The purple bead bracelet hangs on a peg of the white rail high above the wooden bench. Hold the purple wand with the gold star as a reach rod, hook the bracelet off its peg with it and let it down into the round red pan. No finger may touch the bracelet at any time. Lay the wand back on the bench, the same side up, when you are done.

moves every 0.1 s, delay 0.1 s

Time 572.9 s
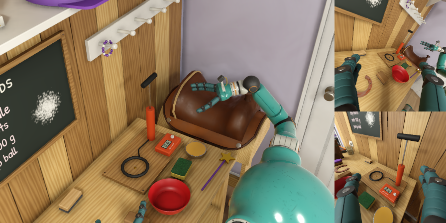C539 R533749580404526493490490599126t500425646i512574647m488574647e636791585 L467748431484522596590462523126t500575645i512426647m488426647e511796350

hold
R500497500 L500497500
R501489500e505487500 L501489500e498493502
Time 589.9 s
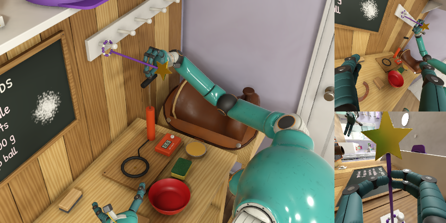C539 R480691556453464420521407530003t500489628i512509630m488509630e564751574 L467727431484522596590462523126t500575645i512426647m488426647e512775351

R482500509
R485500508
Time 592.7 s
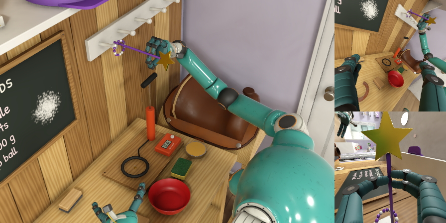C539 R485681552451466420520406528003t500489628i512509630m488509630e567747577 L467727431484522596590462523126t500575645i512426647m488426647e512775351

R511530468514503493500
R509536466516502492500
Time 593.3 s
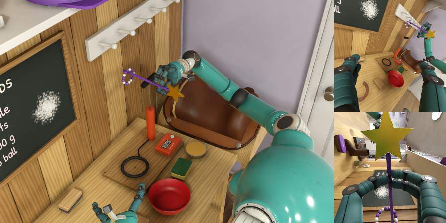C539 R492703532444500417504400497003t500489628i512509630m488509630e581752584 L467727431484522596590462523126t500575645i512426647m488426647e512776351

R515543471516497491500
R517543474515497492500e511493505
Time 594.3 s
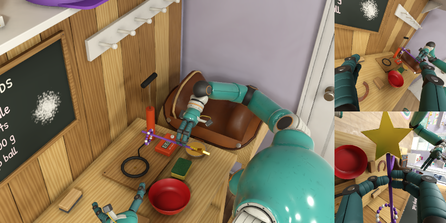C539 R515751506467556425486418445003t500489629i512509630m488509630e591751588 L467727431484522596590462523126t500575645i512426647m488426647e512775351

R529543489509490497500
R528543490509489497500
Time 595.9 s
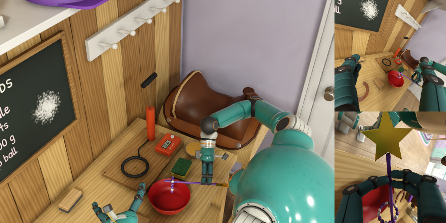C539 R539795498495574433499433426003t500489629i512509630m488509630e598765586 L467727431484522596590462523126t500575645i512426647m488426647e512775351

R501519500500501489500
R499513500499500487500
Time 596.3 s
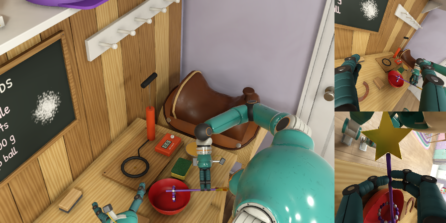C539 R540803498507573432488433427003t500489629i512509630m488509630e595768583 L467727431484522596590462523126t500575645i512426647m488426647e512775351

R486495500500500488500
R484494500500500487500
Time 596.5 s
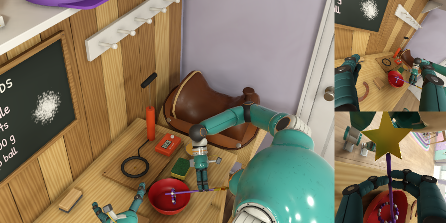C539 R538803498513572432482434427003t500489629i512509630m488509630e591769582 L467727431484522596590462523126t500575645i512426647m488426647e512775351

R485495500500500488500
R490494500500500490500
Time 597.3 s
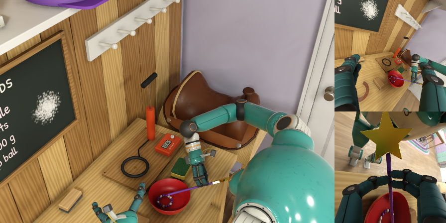C539 R540794498527567431470438427003t500489629i512509630m488509630e584764582 L467727431484522596590462523126t500575645i512426647m488426647e512775351

R515486500500500507500
R508492500500500505500
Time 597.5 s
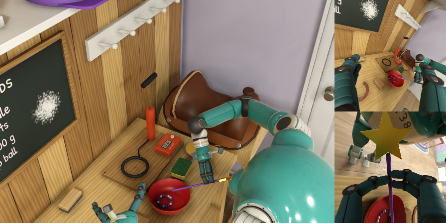C539 R545790498523569431473437427003t500489629i512509630m488509630e589762584 L467727431484522596590462523126t500575645i512426647m488426647e512775351

hold
hold
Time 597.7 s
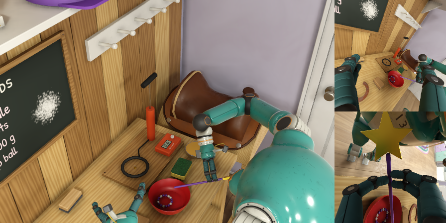C539 R547788498520570432476436427003t500489629i512509630m488509630e591760586 L467727431484522596590462523126t500575645i512426647m488426647e512775351

hold
R499496508499499501500
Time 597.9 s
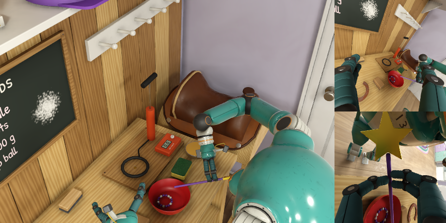C539 R547788498519570431476436427003t500489629i512509630m488509630e592760586 L467727431484522596590462523126t500575645i512426647m488426647e512775351

R499494517498498504500
R500503528498495508500
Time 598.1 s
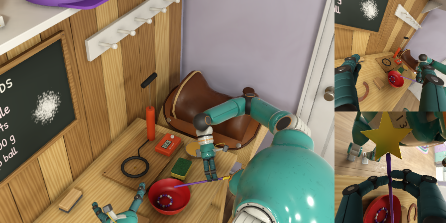C539 R547787499519570431477435428003t500489629i512509630m488509630e592760586 L467727431484522596590462523126t500575645i512426647m488426647e512775351

R502514536499491509500
R504519539501488509500
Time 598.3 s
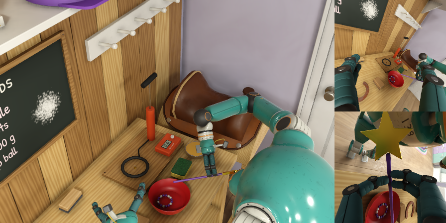C539 R546787505518570431483433428003t500489629i512509630m488509630e597759587 L467727431484522596590462523126t500575645i512426647m488426647e512775351

R505520538504486509500
R506518534506486509500
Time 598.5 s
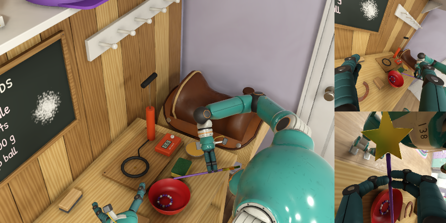C539 R547790512518571432491432427003t500489629i512509630m488509630e602760588 L467727431484522596590462523126t500575645i512426647m488426647e512775351

R506515531507485508500
R505513528508485507500
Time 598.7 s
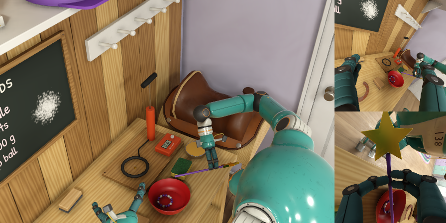C539 R549796522521575437507435424003t500489629i512509630m488509630e605759589 L467727431484522596590462523126t500575645i512426647m488426647e512775351

R505511525509485507500
R505510522509486507500
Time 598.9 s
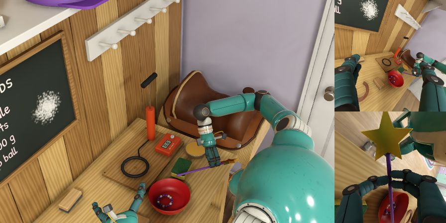C539 R550799528523580444519440422003t500489629i512509630m488509630e605758589 L467727431484522596590462523126t500575645i512426647m488426647e512775351

R505509520509486507500
R504508518509486507500
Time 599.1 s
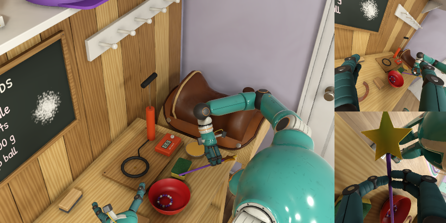C539 R551801533524584452531447421003t500489629i512509630m488509630e606757590 L467727431484522596590462523126t500575645i512426647m488426647e512775351

R503508516510487508500e503491503
R503508514509487508500
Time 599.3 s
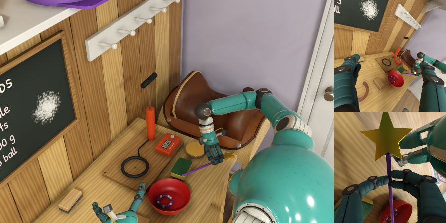C539 R552803537524589461542454422003t500489629i512509630m488509630e607756590 L467727431484522596590462523126t500575645i512426647m488426647e512775351

R503507512509487508500
R503508511509487508500
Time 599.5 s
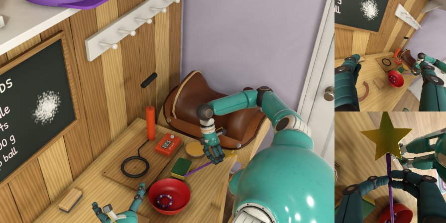C539 R553805541522593469552462424003t500489629i512509630m488509630e608754591 L467727431484522596590462523126t500575645i512426647m488426647e512775351

R502509510509487509500
R502511509509487509500
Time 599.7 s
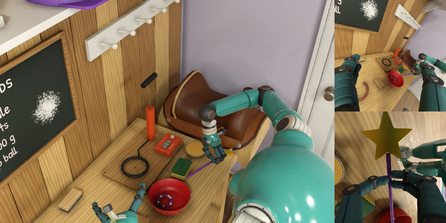C539 R554807543519596478562471427003t500489629i512509630m488509630e609753591 L467727431484522596590462523126t500575645i512426647m488426647e512775351

R502513507509488509500
R501517506508489509500
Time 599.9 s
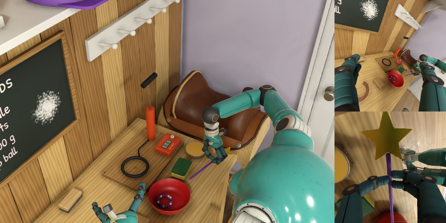C539 R554809546514598486571480432003t500489629i512509630m488509630e611753591 L467727431484522596590462523126t500575645i512426647m488426647e512775351

R501520504507489509500
R501523503506492507500
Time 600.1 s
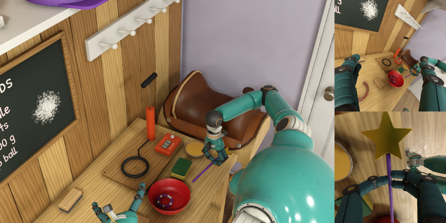C539 R554812547510599492576487436003t500489629i512509630m488509630e613753591 L467727431484522596590462523126t500575645i512426647m488426647e512775351

R501524502504495505500
R500520500502497503500
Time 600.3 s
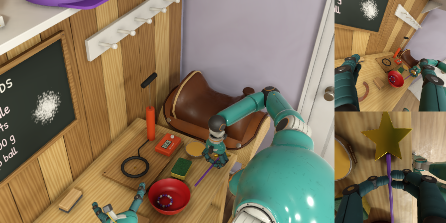C539 R554818548503600498582497443003t500489629i512509630m488509630e615755591 L467727431484522596590462523126t500575645i512426647m488426647e512775351

R500514500t500512493i500487491m500488492
R500506500
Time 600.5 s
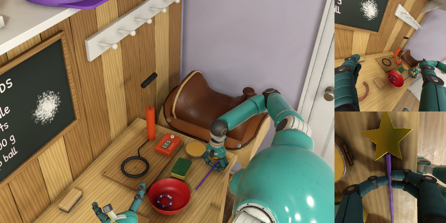C539 R554822548500600500583500445003t500489629i512509630m488509630e616757590 L467727431484522596590462523126t500575645i512426647m488426647e512775351

hold
hold
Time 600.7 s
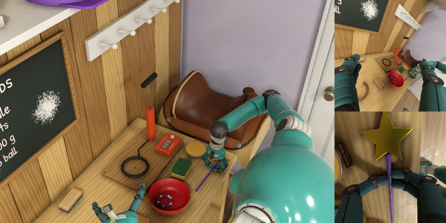C539 R554824548500600500583500445003t500489629i512509630m488509630e616758590 L467727431484522596590462523126t500575645i512426647m488426647e512775351

Rt500507497i500493496m500494497
R500499500t500501500i500499500m500499500
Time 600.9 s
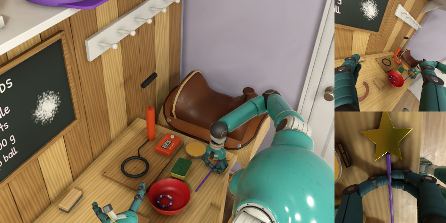C539 R554824548500600500583500445003t500489629i512509630m488509630e616758590 L467727431484522596590462523126t500575645i512426647m488426647e512775351

Rt500498500i500501500m500501500
R499497500t500497500i500503500m500503500
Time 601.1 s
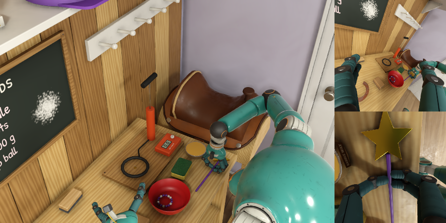C539 R554824548500600500583500445004t500488629i512509630m488509630e616758590 L467727431484522596590462523126t500575645i512426647m488426647e512775351

R499489500t500496499i500504499m500504499
R498481501500500501500t500493500i500509500m500509500
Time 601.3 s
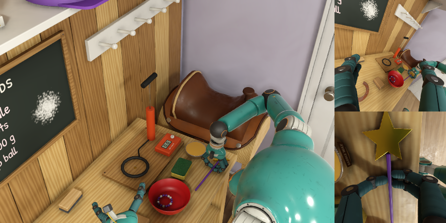C539 R554823548500600500583500445008t500486629i512511630m488511630e616758590 L467727431484522596590462523126t500575645i512426647m488426647e512775351

R492473505501500503500t500485500i500516500m500516500
R485468509503500505500t500482503i500519502m500519502
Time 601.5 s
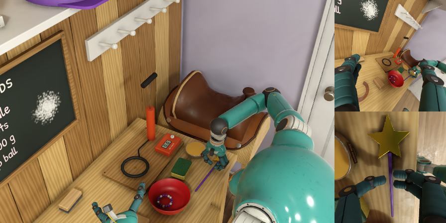C539 R553818549499600500583501445016t500482629i512515630m488515630e615756591 L467727431484522596590462523126t500575645i512426647m488426647e512775351

R477467513505500508500i500515502m500515502
R471469517506500509500
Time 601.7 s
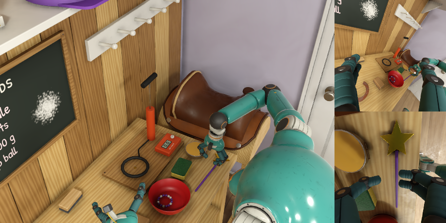C539 R549811551494600503583507445040t500470631i512527631m488527631e615752591 L467727431484522596590462523126t500575645i512426647m488426647e512775351

R471471517505500509500
R476476514504500508500t500500499
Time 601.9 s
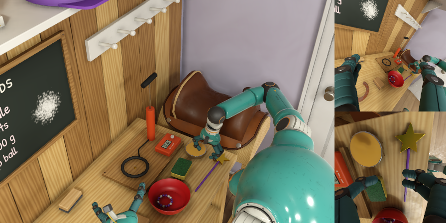C539 R542804555487599508583515446049t500466632i512532632m488532632e613749592 L467727431484522596590462523126t500575645i512426647m488426647e512775351

R482482511504500506500
R487488507503500505500
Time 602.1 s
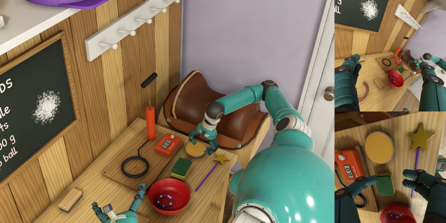C539 R537799558482598511582521446050t500466631i512533632m488533632e611747592 L467727431484522596590462523126t500575645i512426647m488426647e512775351

R494494503
hold
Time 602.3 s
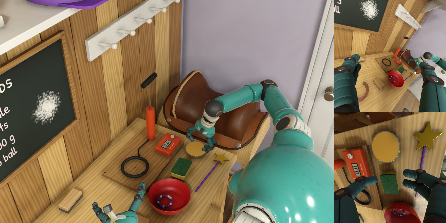C539 R535797559479597512581524446049t500466631i512533632m488533632e610746592 L467727431484522596590462523126t500575645i512426647m488426647e512775351

hold
R500500500
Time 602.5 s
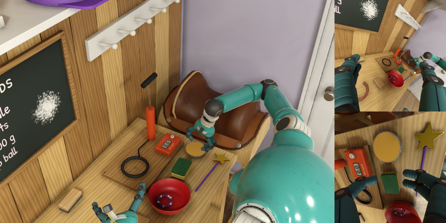C539 R535797559479597512581524446049t500466631i512533632m488533632e610746592 L467727431484522596590462523126t500575645i512426647m488426647e512775351

hold
hold
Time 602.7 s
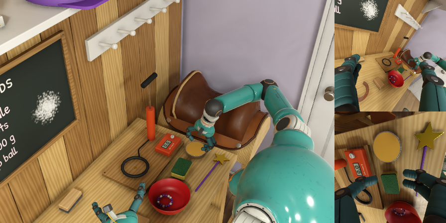C539 R535797559479597512581524446049t500466631i512533632m488533632e610746592 L467727431484522596590462523126t500575645i512426647m488426647e512775351

hold
hold
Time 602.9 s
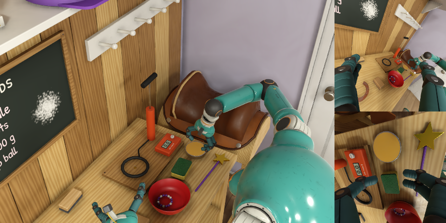C539 R535797559479597512581524446049t500466631i512533632m488533632e610746592 L467727431484522596590462523126t500575645i512426647m488426647e512775351

hold
hold
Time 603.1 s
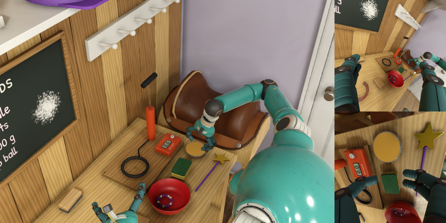C539 R535797559479597512581524446049t500466631i512533632m488533632e610746592 L467727431484522596590462523126t500575645i512426647m488426647e512775351

done
